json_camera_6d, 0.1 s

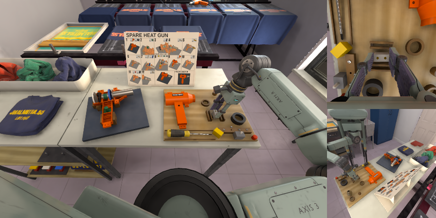R 257 9 617, -21 63 75, -3 -77 64, 36. Base. Head 20 50. Camera 537, 0 -64 -77
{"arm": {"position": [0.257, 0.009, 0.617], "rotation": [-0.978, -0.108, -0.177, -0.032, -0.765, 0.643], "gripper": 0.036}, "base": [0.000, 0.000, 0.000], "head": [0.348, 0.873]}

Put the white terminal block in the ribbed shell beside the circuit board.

{"arm": {"position": [0.255, -0.001, 0.605], "rotation": [-0.978, -0.111, -0.174, -0.028, -0.765, 0.643], "gripper": 0.032}, "base": [0.000, 0.000, 0.000], "head": [0.349, 0.873]}
